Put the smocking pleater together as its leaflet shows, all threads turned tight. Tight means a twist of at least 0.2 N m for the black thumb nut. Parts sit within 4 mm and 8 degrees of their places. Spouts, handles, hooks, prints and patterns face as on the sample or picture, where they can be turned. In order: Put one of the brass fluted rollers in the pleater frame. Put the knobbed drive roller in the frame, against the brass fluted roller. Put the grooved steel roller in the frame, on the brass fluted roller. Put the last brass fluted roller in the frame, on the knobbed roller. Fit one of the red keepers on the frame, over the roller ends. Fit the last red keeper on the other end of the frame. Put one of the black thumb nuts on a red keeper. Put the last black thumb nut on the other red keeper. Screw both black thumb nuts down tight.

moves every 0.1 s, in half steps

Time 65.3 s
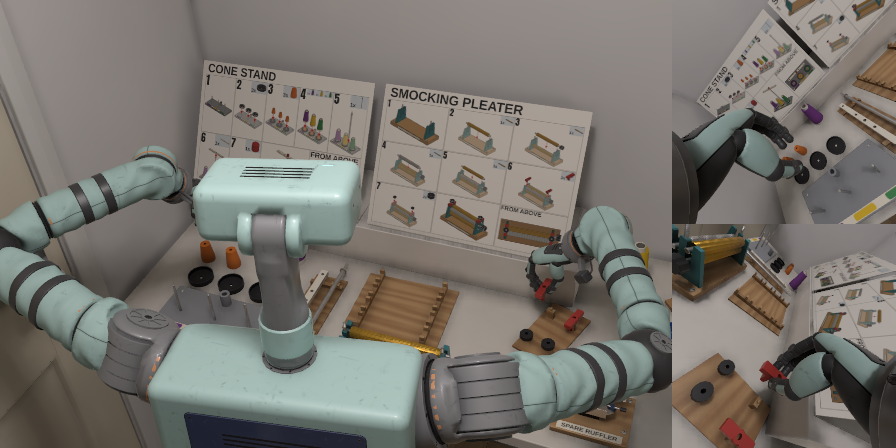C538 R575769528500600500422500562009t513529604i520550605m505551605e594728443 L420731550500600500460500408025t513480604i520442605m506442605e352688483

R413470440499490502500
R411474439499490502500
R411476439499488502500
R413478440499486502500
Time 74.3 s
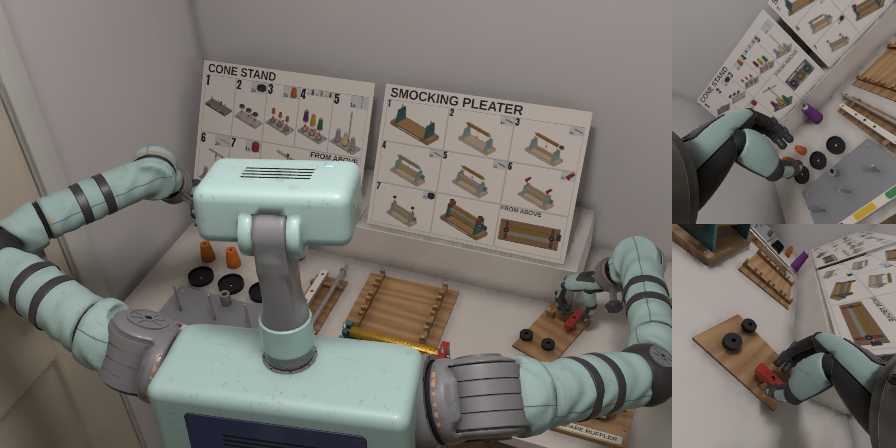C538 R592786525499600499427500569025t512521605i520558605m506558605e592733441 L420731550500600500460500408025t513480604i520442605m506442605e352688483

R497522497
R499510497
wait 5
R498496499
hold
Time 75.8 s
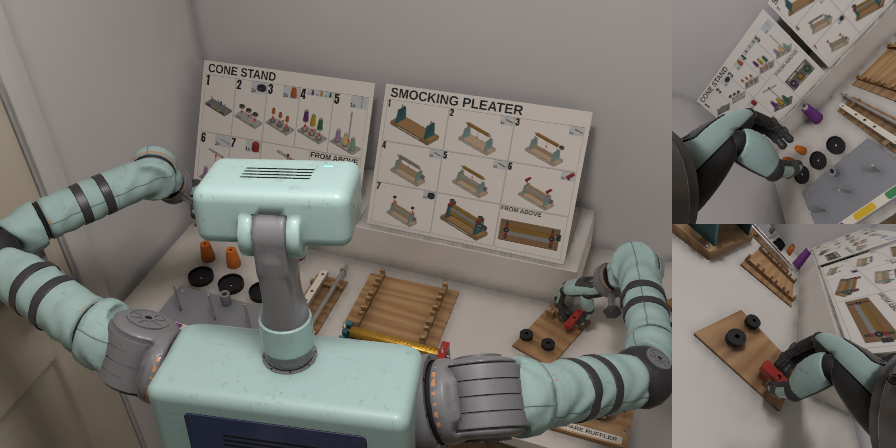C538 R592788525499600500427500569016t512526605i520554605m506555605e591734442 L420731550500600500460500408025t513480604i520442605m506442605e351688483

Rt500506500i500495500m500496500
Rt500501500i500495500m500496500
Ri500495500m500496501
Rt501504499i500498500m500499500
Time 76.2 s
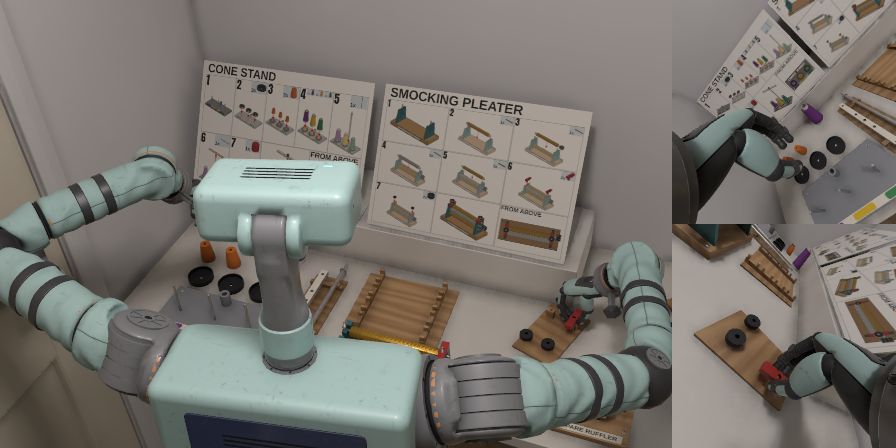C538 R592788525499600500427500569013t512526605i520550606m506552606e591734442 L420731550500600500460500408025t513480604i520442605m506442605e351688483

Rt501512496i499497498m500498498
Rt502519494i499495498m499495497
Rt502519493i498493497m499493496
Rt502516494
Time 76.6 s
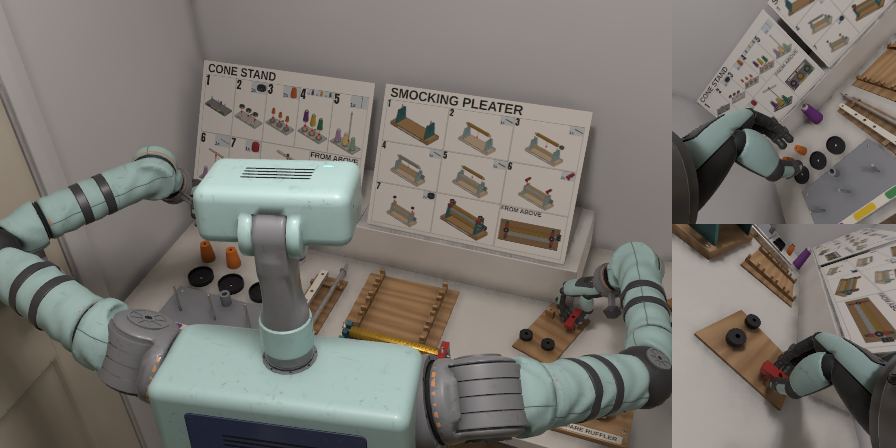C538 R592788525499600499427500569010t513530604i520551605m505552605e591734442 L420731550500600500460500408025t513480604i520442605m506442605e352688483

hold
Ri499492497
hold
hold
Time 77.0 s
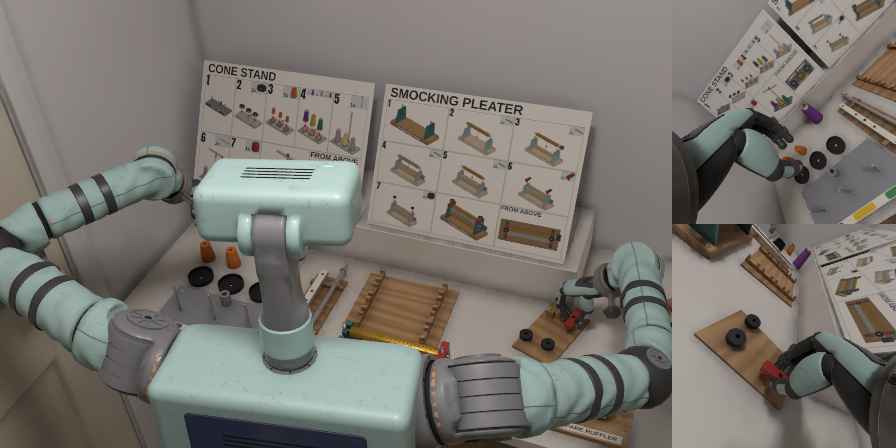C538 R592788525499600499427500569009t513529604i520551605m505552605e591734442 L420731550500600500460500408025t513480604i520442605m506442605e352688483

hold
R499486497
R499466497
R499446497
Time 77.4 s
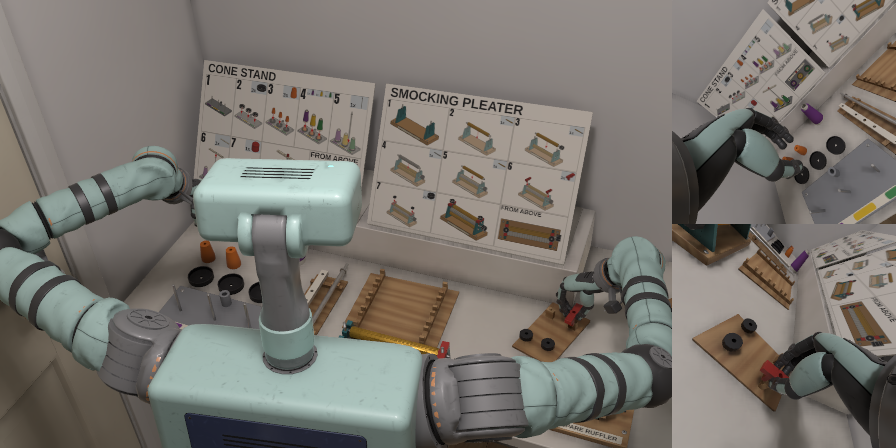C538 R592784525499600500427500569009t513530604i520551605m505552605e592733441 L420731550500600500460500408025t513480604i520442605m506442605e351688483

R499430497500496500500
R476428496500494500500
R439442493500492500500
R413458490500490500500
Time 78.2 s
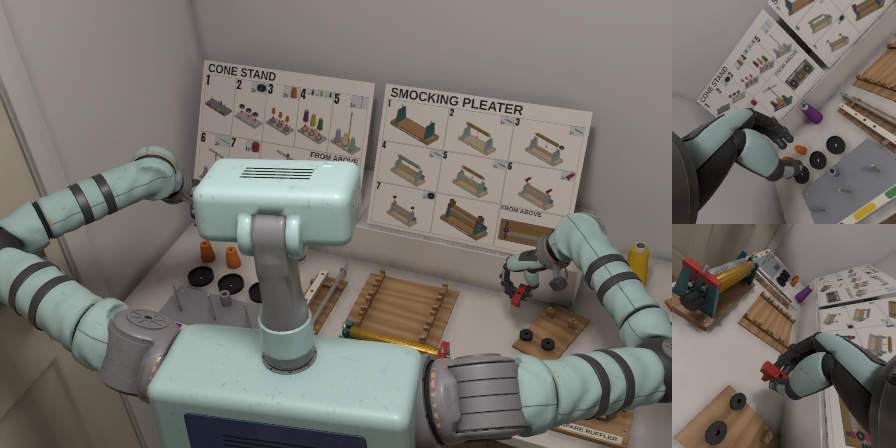C538 R561766522500600500420500561009t512529604i520551605m505552605e596727438 L420731550500600500460500408025t513480604i520442605m506442605e352688483

R396484489499492502500
R396484489499492502500
R396484489499492502500
R396484489500492500500
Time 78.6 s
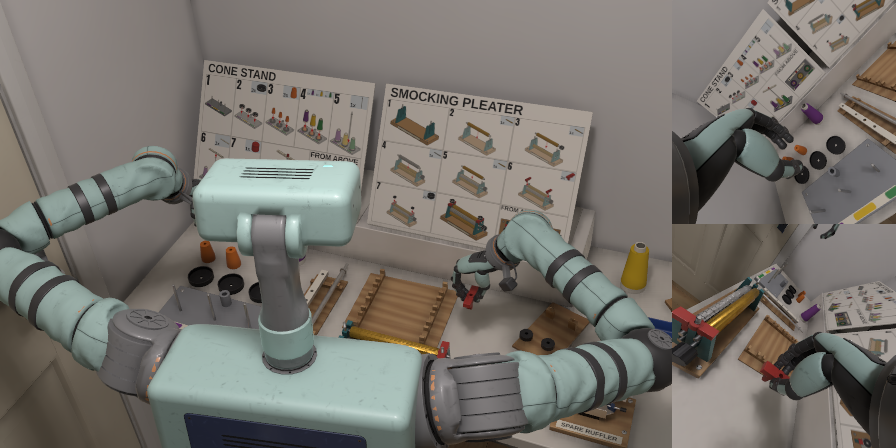C538 R539764520500600500417500556009t511530604i520551605m505552605e593728444 L420731550500600500460500408025t513480604i520442605m506442605e352688483

R399484488502492501500
R399484488501492503500
R399484488499492502500
R399484488500492500500
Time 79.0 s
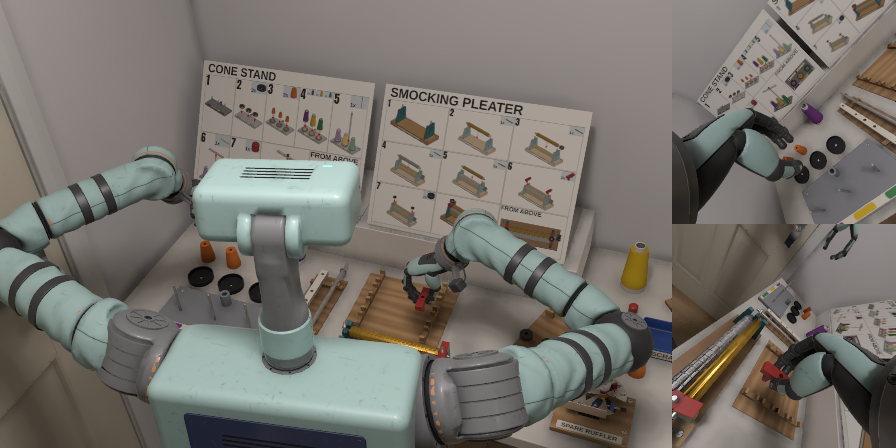C538 R516761518500600500414500551009t511530604i520551605m505552605e587729454 L420731550500600500460500408025t513480604i520442605m506442605e352688483

R401484488500492500500
R401484486499492502500
R399484486501492503500
R401484486502492501500t502515495m500492497e437508551
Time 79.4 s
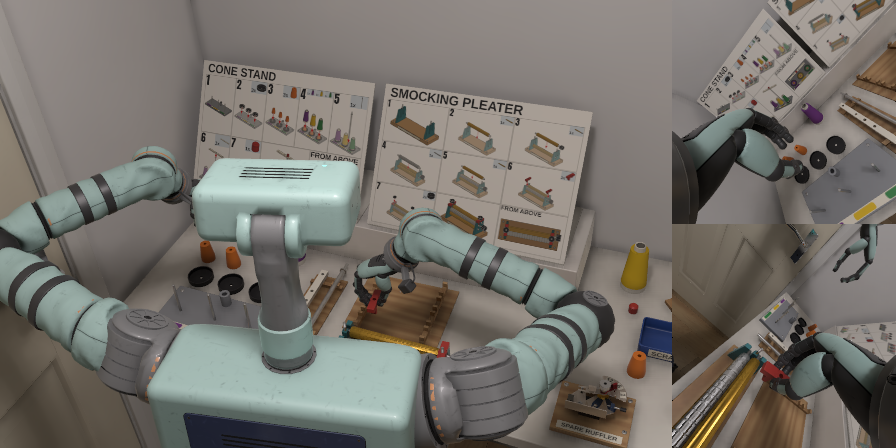C538 R494758516500600500411500545009t511530604i520551605m505552605e576729466 L420731550500600500460500408025t513480604i520442605m506442605e352688483

R407488488500492500500
R429500491499494502500
R464518494501496503500
R491522495
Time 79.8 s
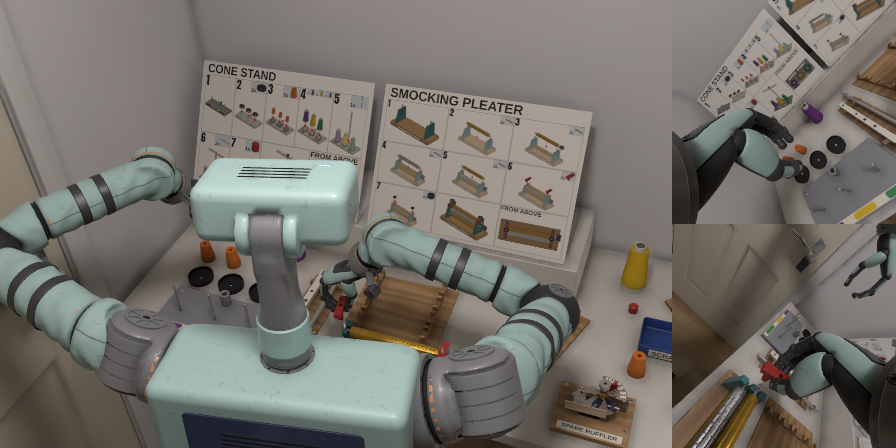C538 R480760515500600500409500542010t511529604i520550605m505553605e566731473 L420731550500600500460500408025t513480604i520442605m506442605e352688483

R503514497
R503504497
hold
hold
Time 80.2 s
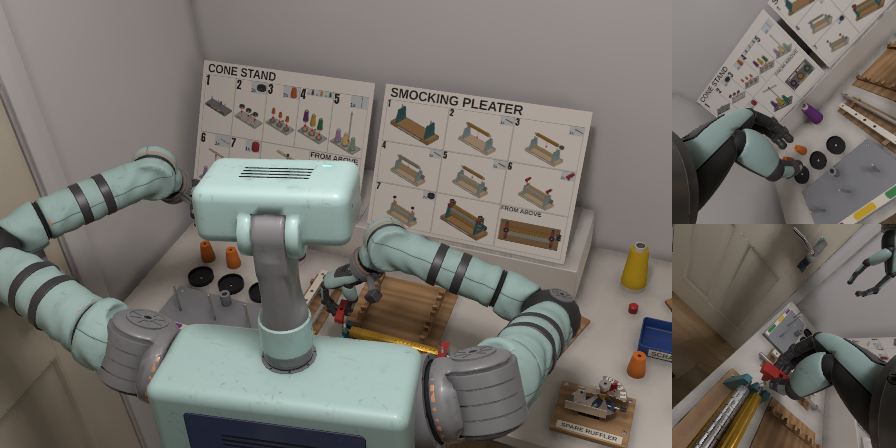C538 R481762515499600500409500542010t511529604i520550605m505553605e566733473 L420731550500600500460500408025t513480604i520442605m506442605e351688483

hold
hold
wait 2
R505498497t503515495
hold
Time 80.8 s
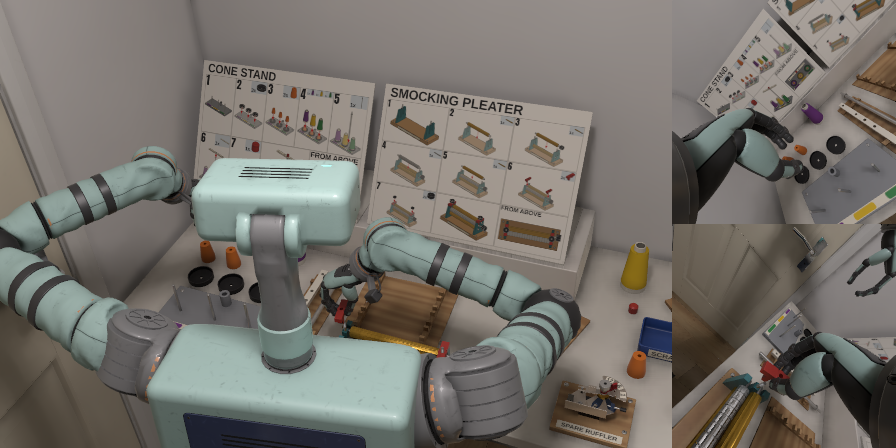C538 R481762515499600500409500542010t512529604i520550605m505552605e566733472 L420731550500600500460500408025t513480604i520442605m506442605e351688483

hold
hold
hold
hold
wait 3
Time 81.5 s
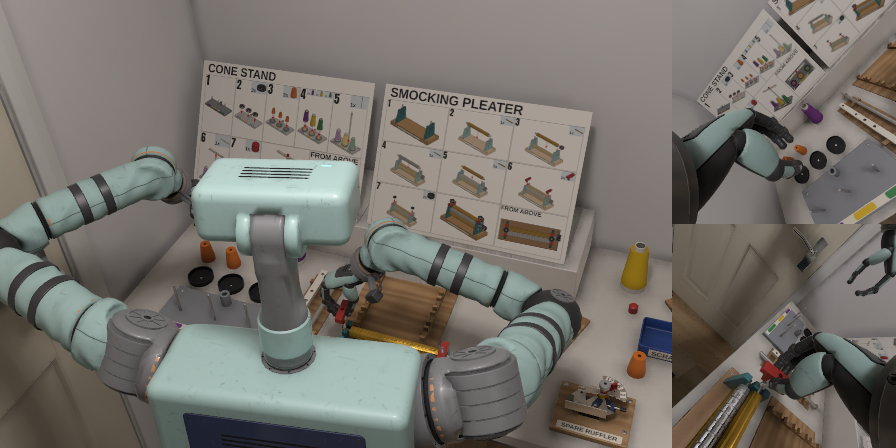C538 R481762515499600500409500542010t512529604i520551605m505552605e566733472 L420731550500600500460500408025t513480604i520442605m506442605e351688483

R502512494
R502528494
R501530496
R501526498
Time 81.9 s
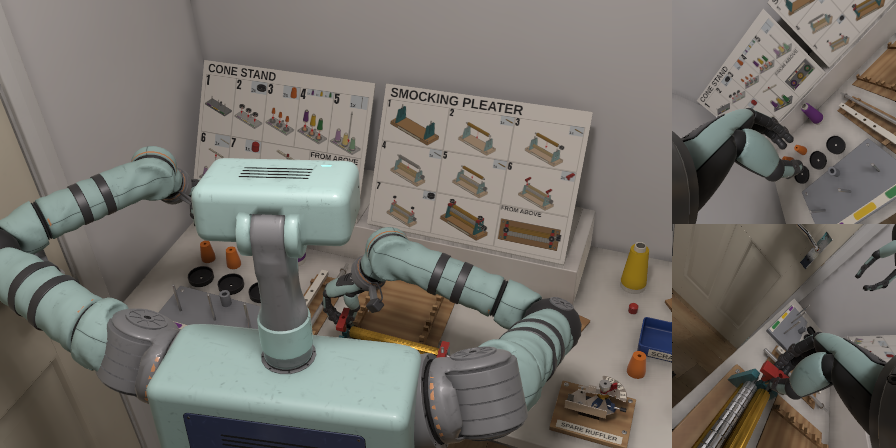C538 R481768514500600500409500542010t512529604i520551605m505552605e566736471 L420731550500600500460500408025t513480604i520442605m506442605e351688483

R499522496
R499516496
R499514497
R501512498
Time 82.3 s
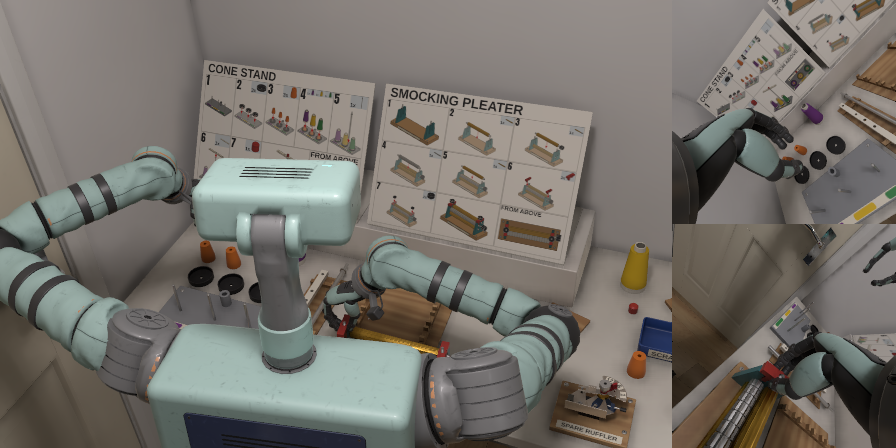C538 R481772514499600500409500542009t512529604i520550605m505552605e565739469 L420731550500600500460500408025t513480604i520442605m506442605e351688483

R501506496
hold
hold
Rt501512496i499495498m500494497
Rt500504499i500498499m500498499
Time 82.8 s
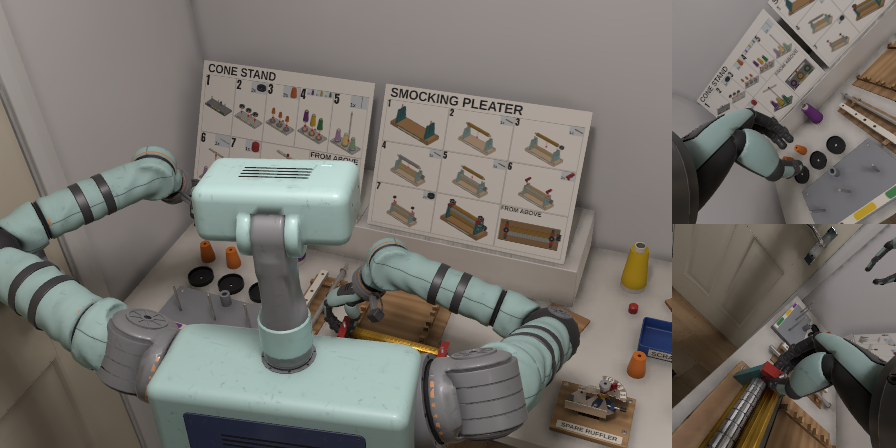C538 R481773514499600500409500542009t512529604i520550605m506552605e565739469 L420731550500600500460500408025t513480604i520442605m506442605e351688483

Rt500499500i500501500m500501500
Rt500499500i500501500m500501500
Rt500498500i500502500m500502500
Rt500498500i500503500m500503500
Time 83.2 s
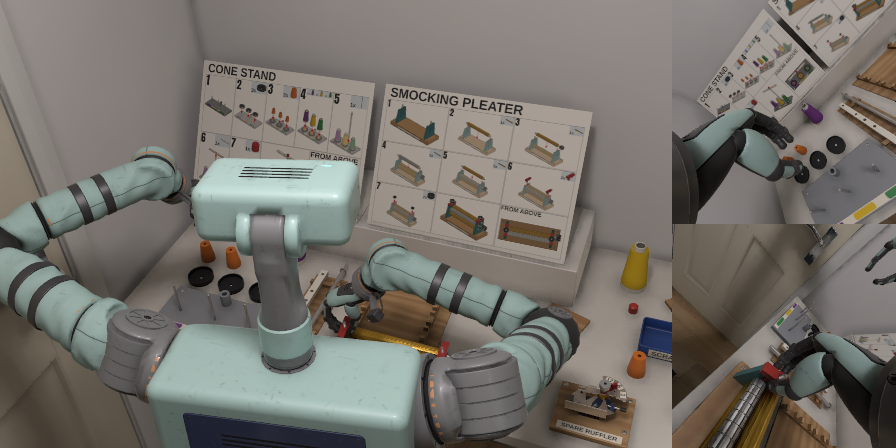C538 R481773514499600500409500542013t512527605i520552605m506553605e565739469 L420731550500600500460500408025t513480604i520442605m506442605e351688483

Rt501493500i500506500m500506500
Rt501489500i500511501m500511501
Rt501489500
Ri500507500m500506500
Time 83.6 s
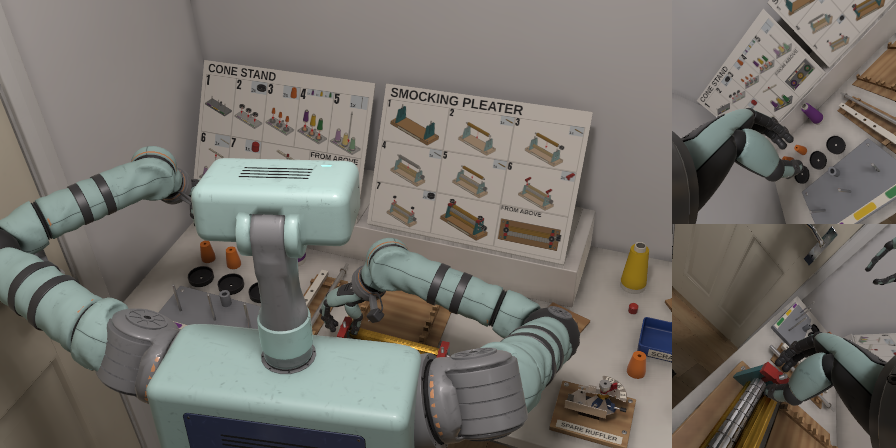C538 R481773514499600500409500542032t513518605i520561606m506562605e565739469 L420731550500600500460500408025t513480604i520442605m506442605e351688483

hold
hold
Ri500501500
R501498498
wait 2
R501494496
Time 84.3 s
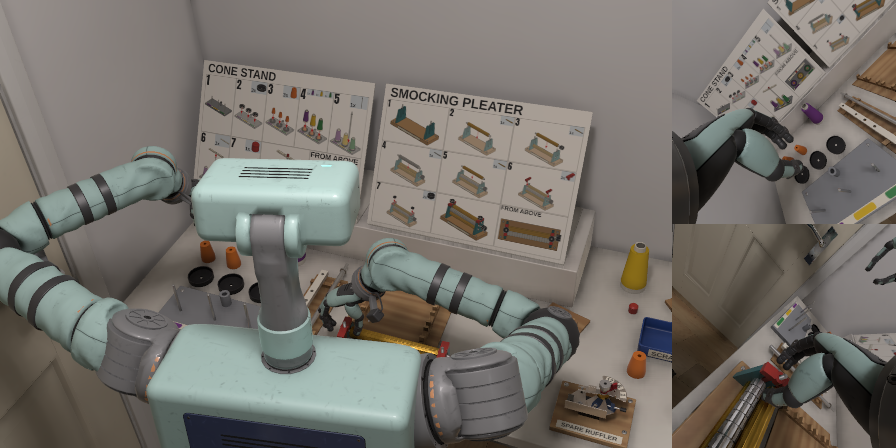C538 R481773514500600500409500542038t513514605i520564605m506564605e565739469 L420731550500600500460500408025t513480604i520442605m506442605e352688483

R503476497
R503456499500498500500
R509444499500494500500
R521440499500488500500
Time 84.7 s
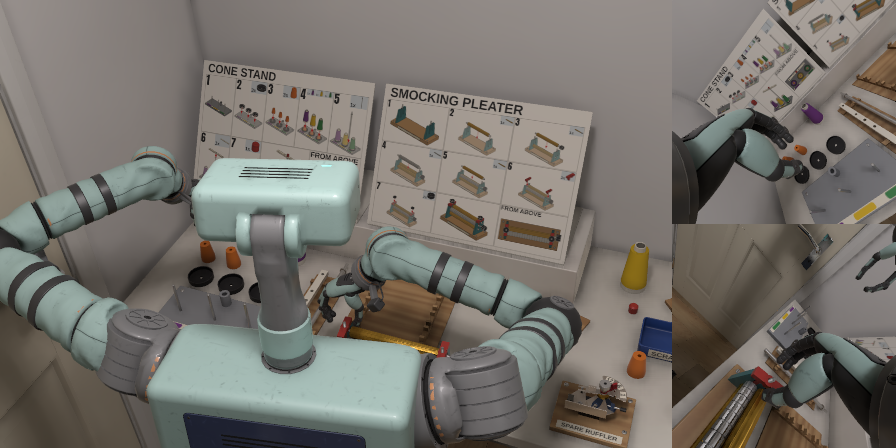C538 R482765514500600500408500540038t513514605i520564605m506564605e566734471 L420731550500600500460500408025t513480604i520442605m506442605e352688483

R556460502500484500500e533478490
R587488505500484500500e549494468
R603504507500486500500e554498457
R606508505500488500500e549498455
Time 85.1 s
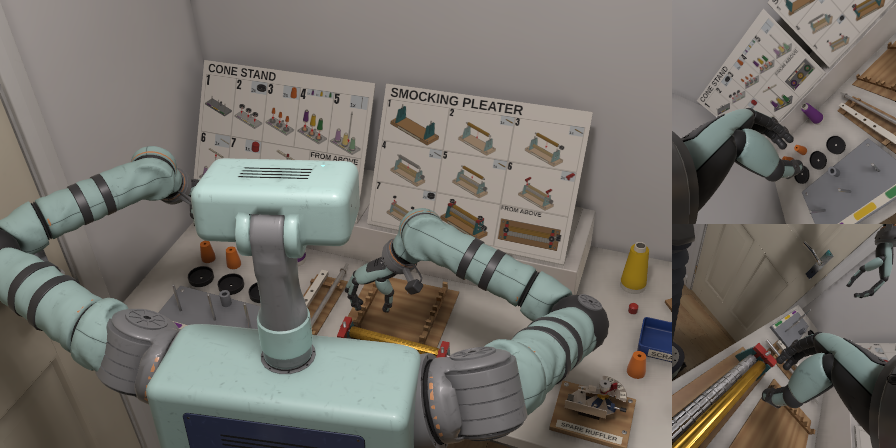C538 R498761516499600500404499529038t513514605i520564605m506565605e576731465 L420731550500600500460500408025t513480604i520442605m506442605e352688483

R602510504498488499500
R601512506499486497500
R601514506501484498500
R601512506500484500500
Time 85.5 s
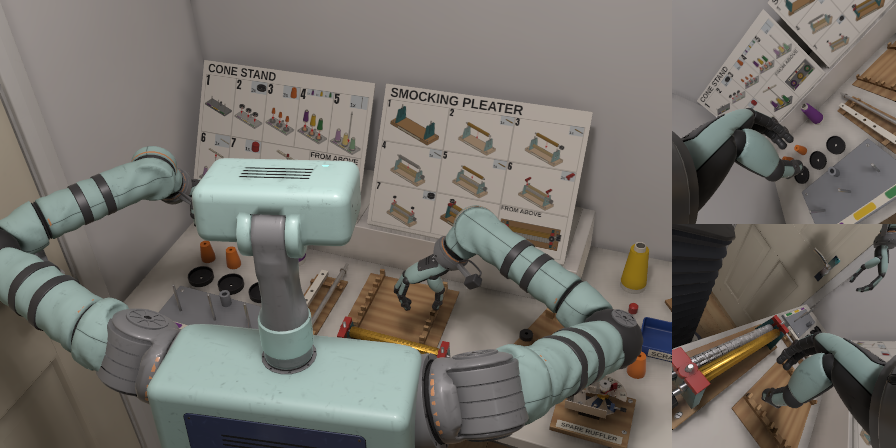C538 R521764517500600500402500519038t513514605i520564605m506565605e585730456 L420731550500600500460500408025t513480604i520442605m506442605e351688483

R603512507500486500500
R603512507501486498500
R601512506501484498500
R599512505499484497500
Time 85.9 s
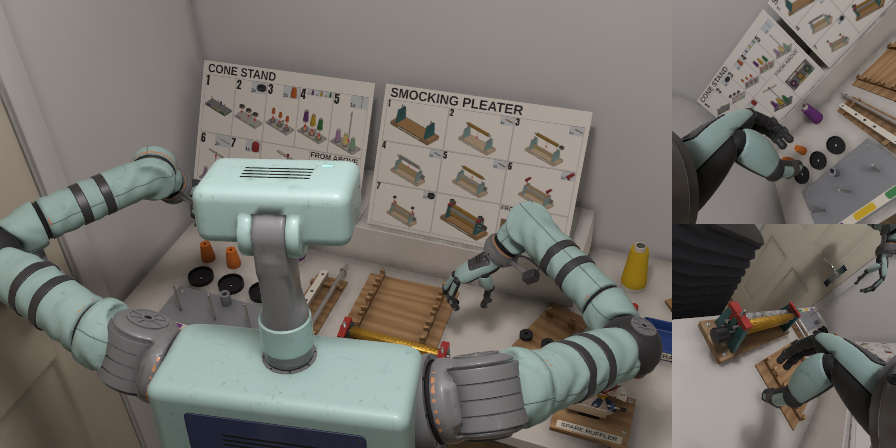C538 R543767519499600500400499507038t513514605i520564605m506565605e589728451 L420731550500600500460500408025t513480604i520442605m506442605e351688483

R601514506499486497500
R597518507501488498500
R583530504501486498500
R565542502501482498500
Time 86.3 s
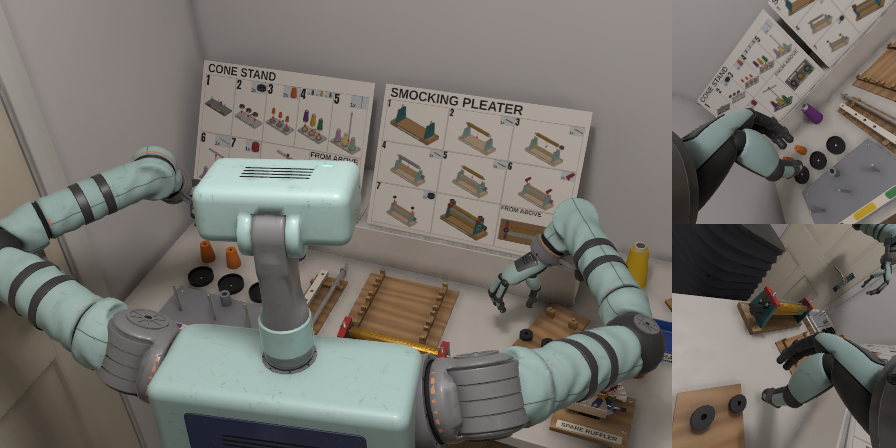C538 R564772520499600500400499497038t513514605i520564605m506565605e589727451 L420731550500600500460500408025t513480604i520442605m506442605e351688483

R534544501499486497500
R508538501499494497500
R498524499
R497510497
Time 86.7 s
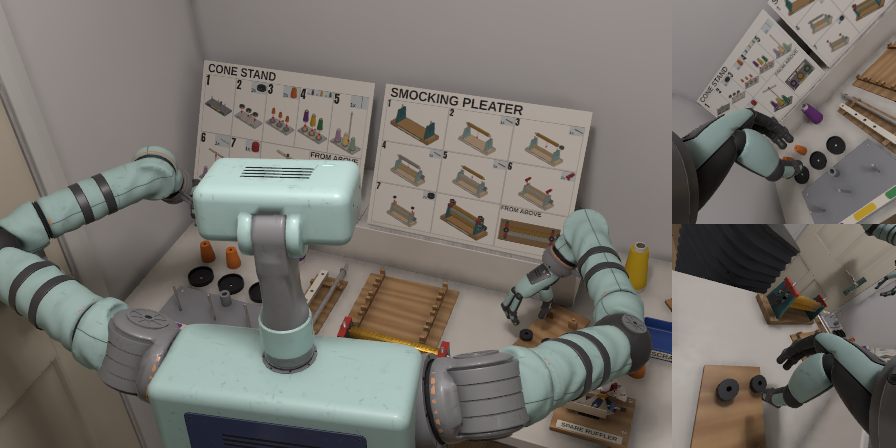C538 R569781520499600499401499490038t513514605i520564605m506565605e586730454 L420731550500600500460500408025t513480604i520442605m506442605e351688483

R499500497501500498500
hold
hold
hold
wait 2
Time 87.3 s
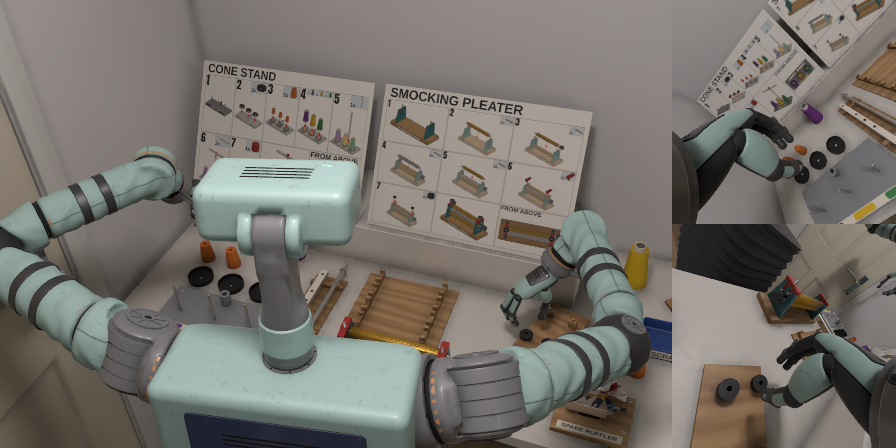C538 R569781520500600500401500490038t513514605i520564605m506565605e586730454 L420731550500600500460500408025t513480604i520442605m506442605e351688483

R499498497
R497498497
hold
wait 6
R501512498
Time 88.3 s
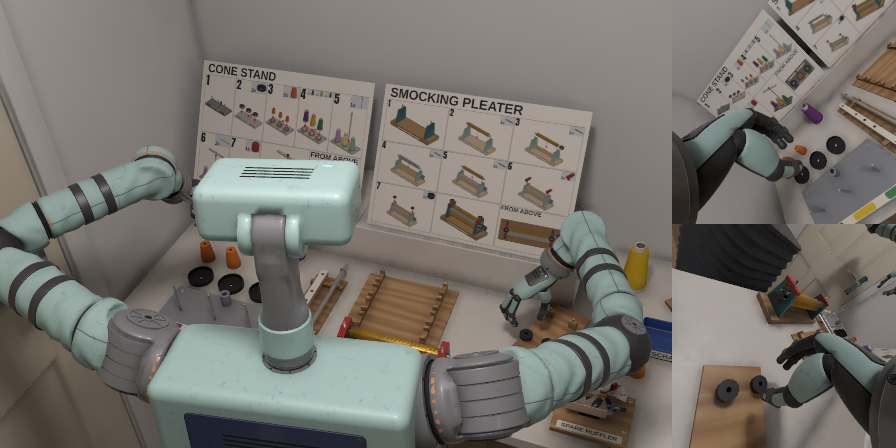C538 R568781520500600500401500490038t513514605i520564605m506565605e586730454 L420731550500600500460500408025t513480604i520442605m506442605e351688483

R503528497502500501500
R501536496
R499536497
R499530497
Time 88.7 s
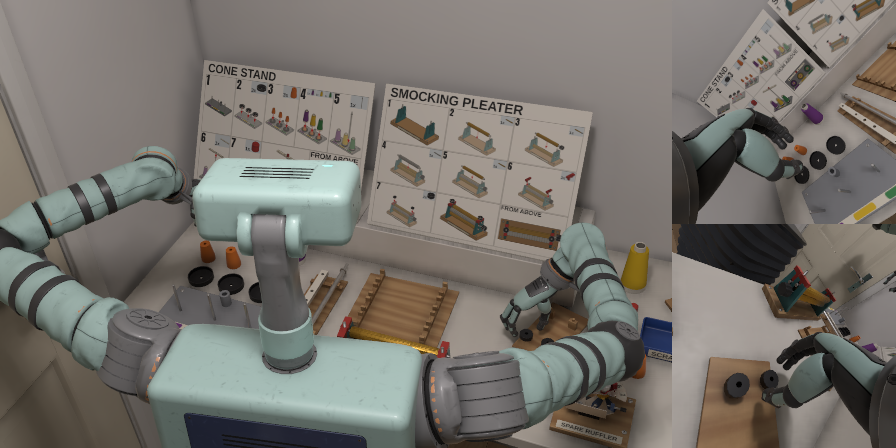C538 R569789520500600500401500490038t513514605i520564605m506565605e584734454 L420731550500600500460500408025t513480604i520442605m506442605e351688483

R499522497
R501510498
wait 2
R499496497
Rt500503500i500498500m500498500
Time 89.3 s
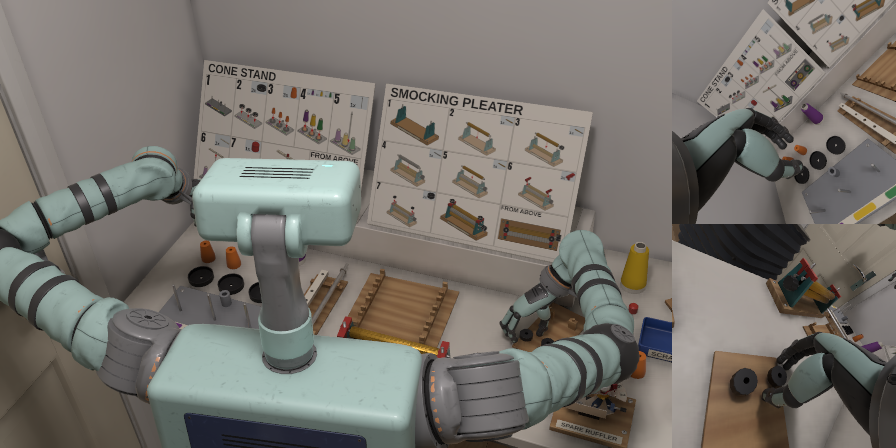C538 R569792520500600500401500490038t513514605i520564605m506565605e583736455 L420731550500600500460500408025t513480604i520442605m506442605e351688483

Rt500506500i500495500m500496500
Rm500496500
Rt500505499i500496500m500496500
Rt500505499i500496500m500496500
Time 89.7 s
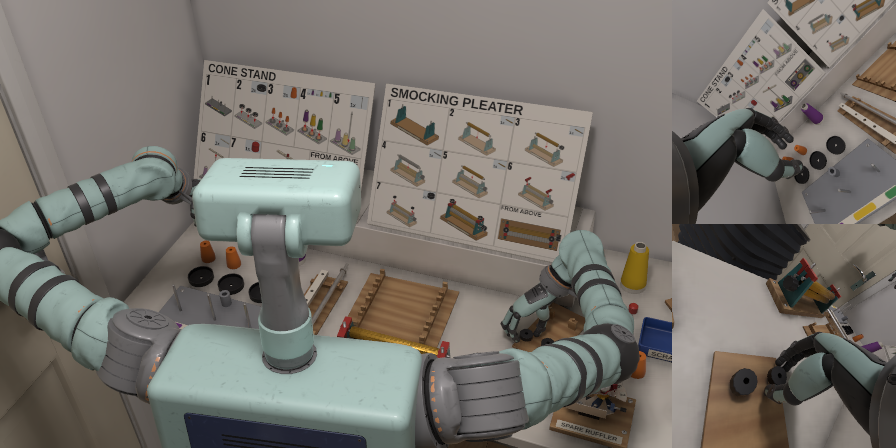C538 R569792520500600500401500490027t513520604i520559605m506560605e583736455 L420731550500600500460500408025t513480604i520442605m506442605e351688483

Rt500504500i500496500m500496500
Ri500496500m500496500
Rt500503500i500495500m500496500
Rt500498500i500501500m500496500
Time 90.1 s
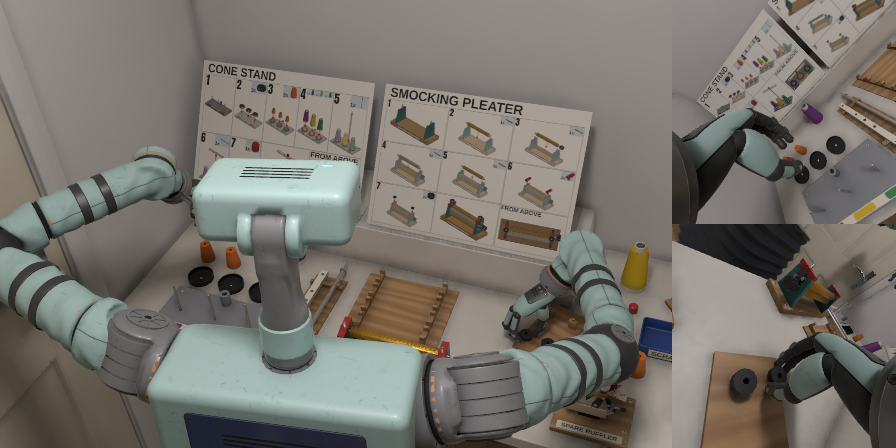C538 R569792520500600500401500490022t513522605i520556606m506556605e583736455 L420731550500600500460500408025t513480604i520442605m506442605e351688483

Rt500503500i500499500m499500500
Rt500508498i500497499m500498499
Rt501514496i499494498m500497498
Rt500510498i499495499
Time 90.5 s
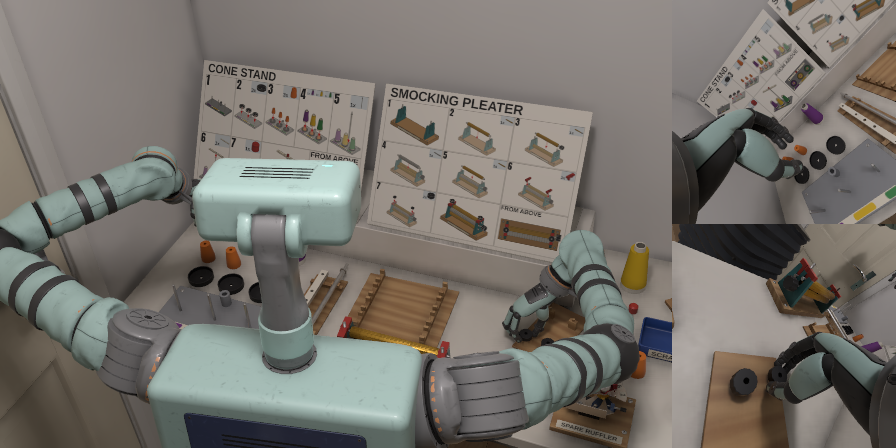C538 R569792520500600500401500490019t513524604i520556605m506556605e583736455 L420731550500600500460500408025t513480604i520442605m506442605e351688483

Ri499495499m500495499
Rt500509498i499494499
hold
Rt501510497
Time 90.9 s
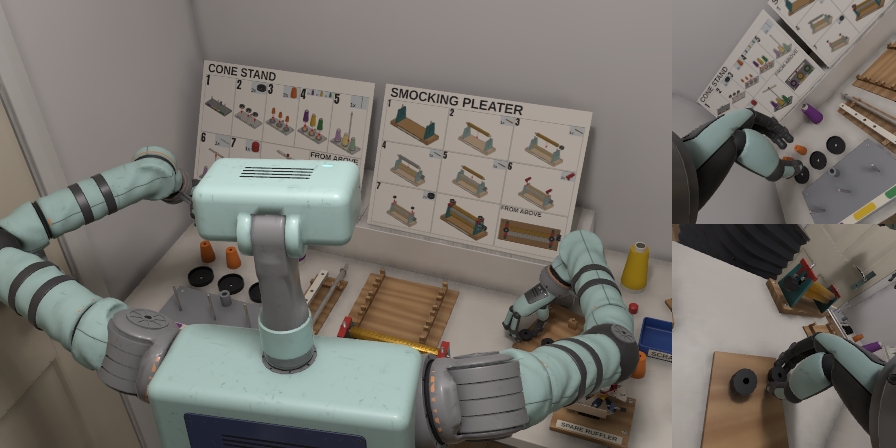C538 R569792520500600500401500490019t513523604i520555605m506556605e583736455 L420731550500600500460500408025t513480604i520442605m506442605e351688483

hold
Rt501511497m499495498
hold
R499494497i499494498
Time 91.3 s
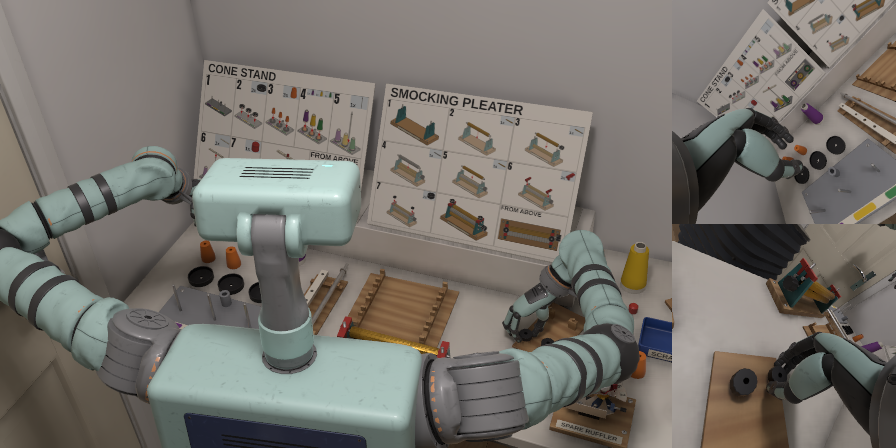C538 R569792520500600500401500490019t513524604i520555606m505555605e583736455 L420731550500600500460500408025t513480604i520442605m506442605e351688483

R499476497
R501456498
R501436498500498500500t501512497m500495498
R495422496500492500500
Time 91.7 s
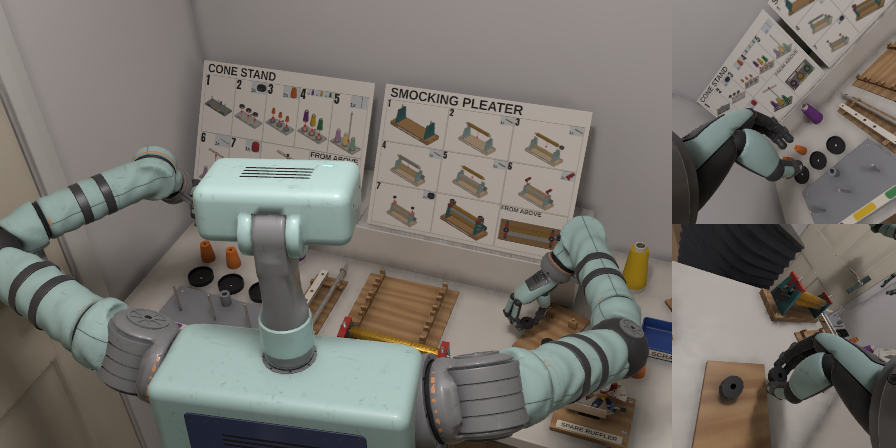C538 R569782520500600500401500489019t513524604i520555605m505555605e586732454 L420731550500600500460500408025t513480604i520442605m506442605e351688483

R468422494500486500500t501513496i499493498m500494497
R439432494500480500500
R418452494500482500500m500494498
R404466491499486502500
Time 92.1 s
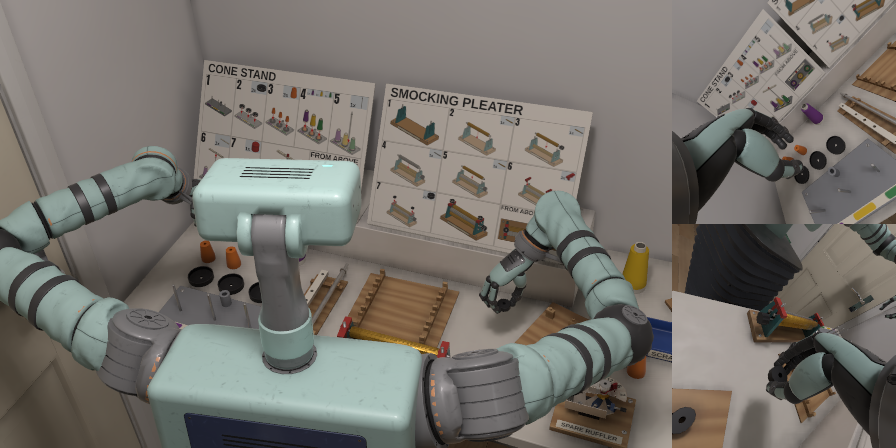C538 R554769519501600501403501476019t513524604i520555605m505555605e587727456 L420731550500600500460500408025t513480604i520442605m506442605e351688483

R398478490497486501500
R396484491499486502500
R396484491499486502500
R396484491499486502500
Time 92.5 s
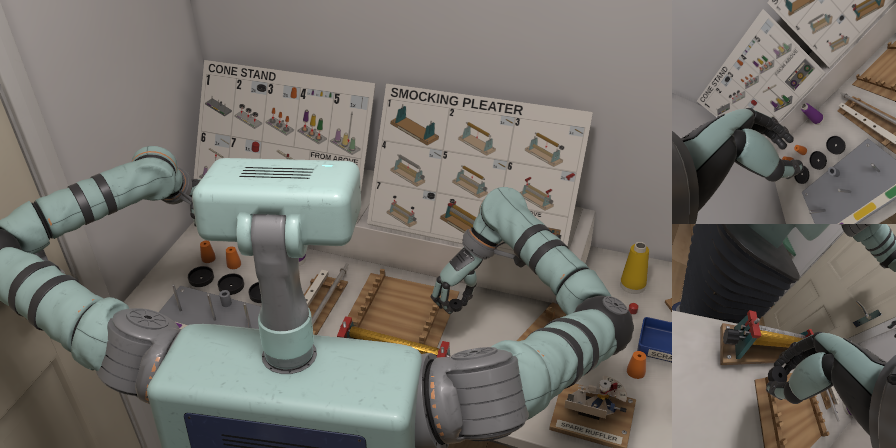C538 R531766518500600500406500466019t513524604i520555605m505555605e582727462 L420731550500600500460500408025t513480604i520442605m506442605e351688483

R396484491500484500500
R396484491502484501500
R398484491501486503500
R398484490499486502500
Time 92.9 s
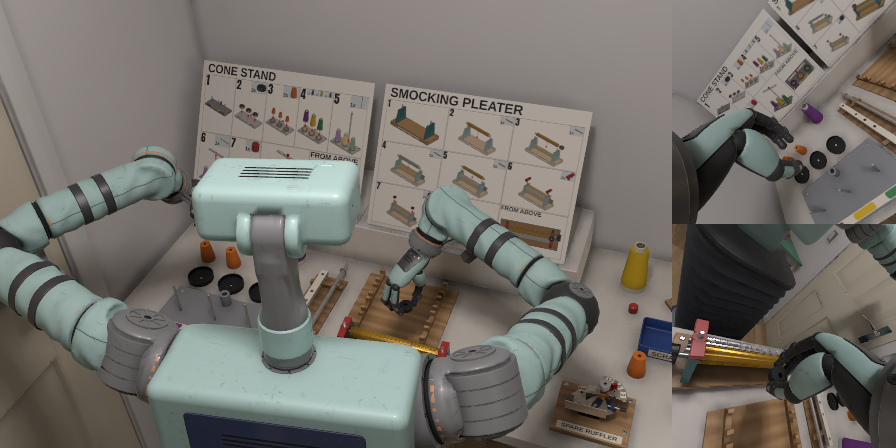C538 R508763517500600500411500455019t513524604i520555605m505555605e572728471 L420731550500600500460500408025t513480604i520442605m506442605e351688483

R398484490500486500500
R398484490500488500500
R404488491499488502500
R416494491501486503500
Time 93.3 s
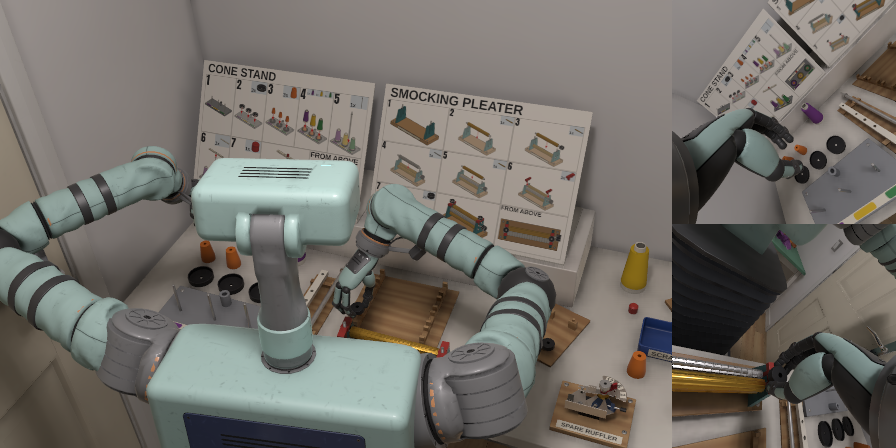C538 R486761515501600500416500446019t513524604i520555605m505555605e557727480 L420731550500600500460500408025t513480604i520442605m506442605e351688483

R447510493501490503500
R480524496502492501500
R499518497
R503506497
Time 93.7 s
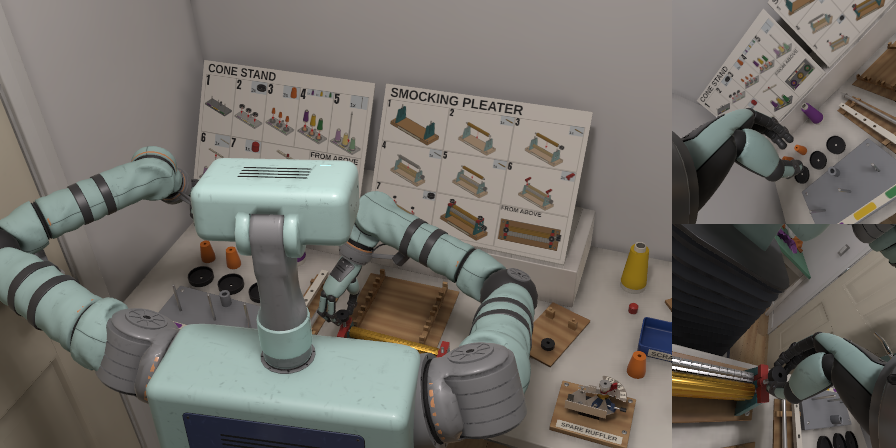C538 R481765515500600500419501442019t513524604i520555605m505555605e551729481 L420731550500600500460500408025t513480604i520442605m506442605e352688483

hold
R501498498t500512497m501494498
hold
hold
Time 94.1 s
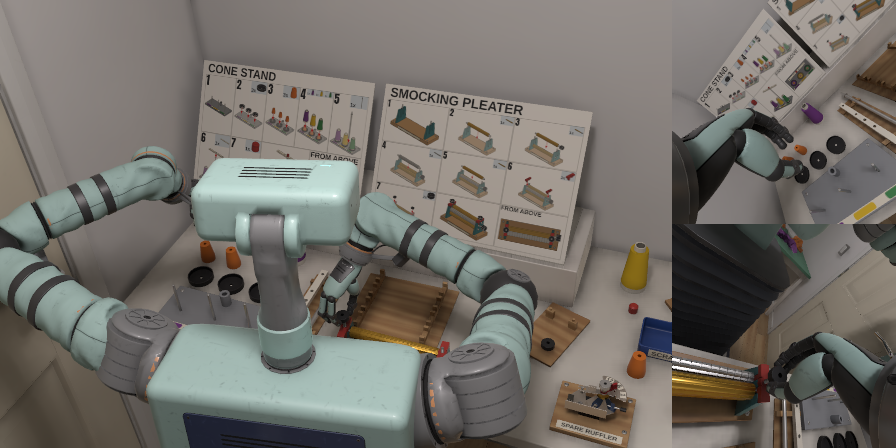C538 R481765515500600500419501442019t512524604i520555605m506555605e551729481 L420731550500600500460500408025t513480604i520442605m506442605e351688483

hold
hold
R503498497
R505498497
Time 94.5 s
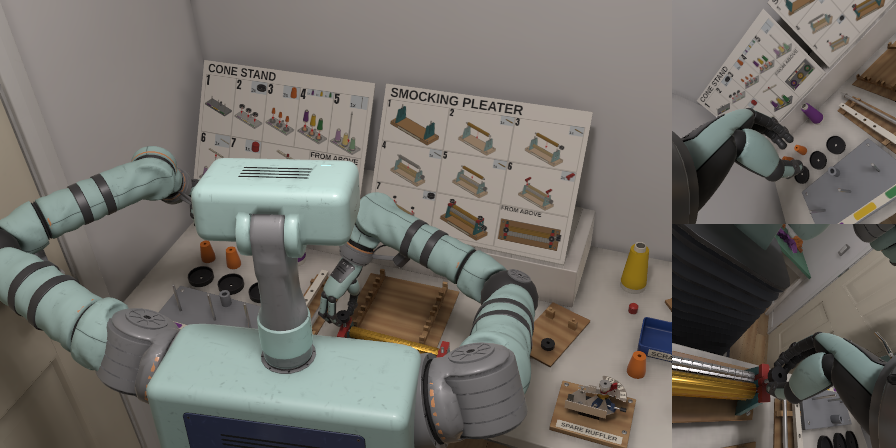C538 R481765515500600501419501442019t512523604i520555605m506555605e551729481 L420731550500600500460500408025t513480604i520442605m506442605e351688483

R503496497
hold
hold
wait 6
R503502497499500502500
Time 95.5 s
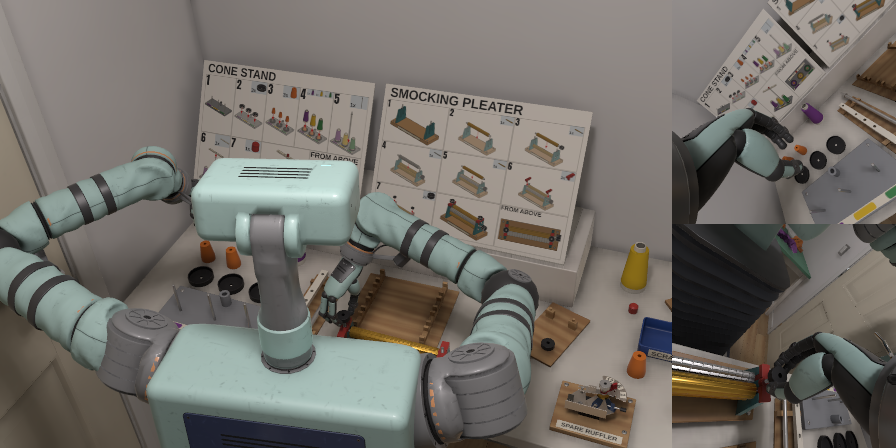C538 R481765515500600500419500442019t512523604i520555605m506555605e551729481 L420731550500600500460500408025t513480604i520442605m506442605e351688483

R503508497
R503510497
R501508496t502513496
hold
